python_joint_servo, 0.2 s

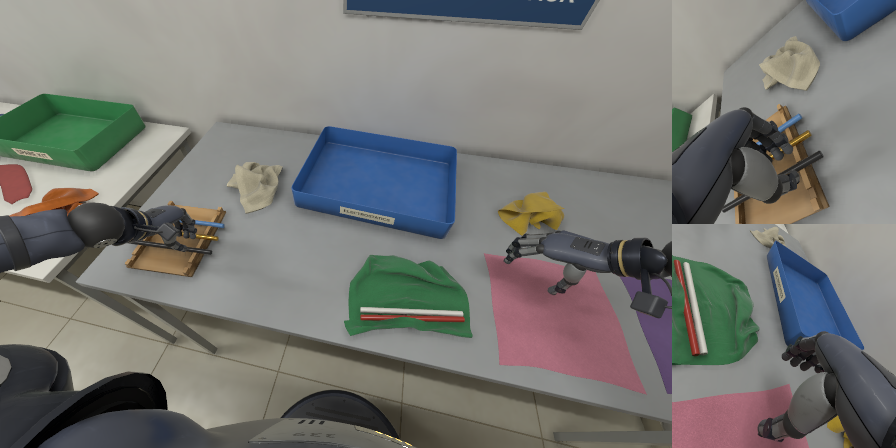R joints 5 71 -12 107 96 -56 -41, 458 -343 133, 5 6 -100, 60 80 8, 80, tips 15 0 124, 21 94 125, 4 94 125, -12 95 121, -28 95 107. L joints 52 93 -83 118 43 -34 54, 427 436 98, 0 1 -100, -100 -5 0, 21, tips 15 -29 124, 21 -65 126, 4 -65 126, -13 -65 121, -28 -67 109. Torso joints 788. Base. Head 10 52. Camera 124 13 642, 60 11 -79, 17 -98 0
right.servo_j([0.088, 1.236, -0.209, 1.868, 1.672, -0.971, -0.720])
right.gripper.move(0.080)
right.move_thumb(0.015, 0.000, 0.124)
right.move_index(0.021, 0.094, 0.125)
right.move_middle(0.004, 0.094, 0.125)
right.move_ring(-0.012, 0.095, 0.121)
right.move_little(-0.028, 0.095, 0.107)
left.servo_j([0.912, 1.630, -1.442, 2.060, 0.744, -0.599, 0.950])
left.gripper.move(0.021)
left.move_thumb(0.015, -0.029, 0.124)
left.move_index(0.021, -0.065, 0.126)
left.move_middle(0.004, -0.065, 0.126)
left.move_ring(-0.013, -0.065, 0.121)
left.move_little(-0.028, -0.067, 0.109)
torso.move(0.788)
base.move(0.000, 0.000, 0.000)
head.move(0.175, 0.909)

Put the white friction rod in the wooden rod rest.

right.servo_j([0.088, 1.236, -0.208, 1.867, 1.673, -0.971, -0.721])
right.move_thumb(0.015, -0.001, 0.124)
left.servo_j([0.906, 1.573, -1.437, 2.155, 0.619, -0.716, 1.109])
head.move(0.177, 0.909)
